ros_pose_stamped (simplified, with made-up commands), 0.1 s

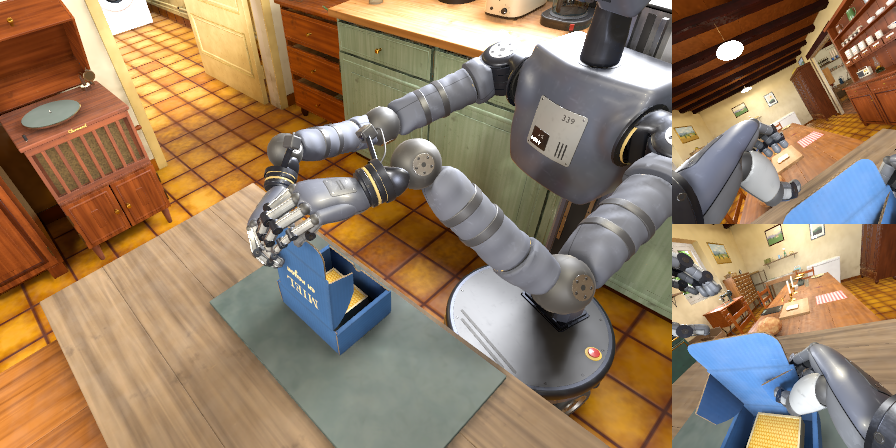R 745 -1 173, -10 81 -58, 99 14 4, 8, tips 15 39 123, 21 62 125, 4 63 125, -13 66 121, -28 59 109. L 760 92 311, 65 -14 -74, -75 -5 -65, 50, tips 15 -14 124, 21 -79 125, 4 -79 125, -13 -80 121, -28 -82 110. Base. Camera 853 574 766, -26 -69 -68, -90 42 -9
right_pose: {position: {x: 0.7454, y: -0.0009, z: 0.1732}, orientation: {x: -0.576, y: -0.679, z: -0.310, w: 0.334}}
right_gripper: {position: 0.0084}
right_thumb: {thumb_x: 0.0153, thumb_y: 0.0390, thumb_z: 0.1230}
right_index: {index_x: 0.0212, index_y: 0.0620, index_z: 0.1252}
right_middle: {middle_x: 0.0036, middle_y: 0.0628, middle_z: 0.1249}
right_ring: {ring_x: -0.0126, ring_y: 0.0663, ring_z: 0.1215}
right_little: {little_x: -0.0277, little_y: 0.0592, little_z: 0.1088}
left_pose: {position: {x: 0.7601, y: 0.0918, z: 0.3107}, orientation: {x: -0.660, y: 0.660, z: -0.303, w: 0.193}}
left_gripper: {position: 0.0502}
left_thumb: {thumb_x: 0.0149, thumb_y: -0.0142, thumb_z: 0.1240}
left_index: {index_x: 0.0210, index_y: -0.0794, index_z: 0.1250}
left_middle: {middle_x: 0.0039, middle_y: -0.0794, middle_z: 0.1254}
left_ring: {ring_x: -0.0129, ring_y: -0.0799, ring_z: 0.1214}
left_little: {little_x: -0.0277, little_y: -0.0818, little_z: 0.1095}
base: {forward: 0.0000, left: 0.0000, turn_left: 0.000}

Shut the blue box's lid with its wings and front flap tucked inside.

right_pose: {position: {x: 0.7453, y: -0.0012, z: 0.1736}, orientation: {x: -0.576, y: -0.679, z: -0.310, w: 0.334}}
right_gripper: {position: 0.0000}
right_thumb: {thumb_x: 0.0159, thumb_y: 0.0416, thumb_z: 0.1222}
right_index: {index_x: 0.0211, index_y: 0.0619, index_z: 0.1249}
right_middle: {middle_x: 0.0038, middle_y: 0.0594, middle_z: 0.1236}
right_little: {little_x: -0.0276, little_y: 0.0596, little_z: 0.1088}
left_pose: {position: {x: 0.7710, y: 0.0593, z: 0.3081}, orientation: {x: -0.631, y: 0.678, z: -0.289, w: 0.242}}
left_thumb: {thumb_x: 0.0150, thumb_y: -0.0143, thumb_z: 0.1240}
left_index: {index_x: 0.0210, index_y: -0.0802, index_z: 0.1254}
left_ring: {ring_x: -0.0129, ring_y: -0.0806, ring_z: 0.1214}
left_little: {little_x: -0.0276, little_y: -0.0820, little_z: 0.1095}
